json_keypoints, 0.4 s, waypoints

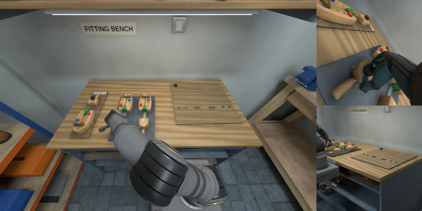R 365 384 52, -1 -1 -100, 94 33 -2, 22, tips 13 15 90, 13 63 91, 6 37 61. Base. Head 0 49. Camera 16 160 622, 65 0 -76, 0 -100 0
{"arm": {"points": [366.1, 386.1, 172.4, 344.6, 377.3, 52.7, 384.6, 391.3, 52.0], "thumb": [13.1, 15.2, 90.3], "index": [13.5, 63.4, 91.3], "middle": [5.5, 36.9, 61.2]}, "base": [0.0, 0.0, 0.000], "head": [0.001, 0.862]}

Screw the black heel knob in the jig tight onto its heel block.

{"arm": {"points": [366.3, 387.0, 173.9, 355.3, 367.8, 54.0, 376.9, 404.2, 53.7], "thumb": [13.1, 15.4, 89.8], "index": [13.1, 63.5, 91.3], "middle": [5.5, 36.9, 62.0]}, "base": [-0.1, -0.1, 0.000]}
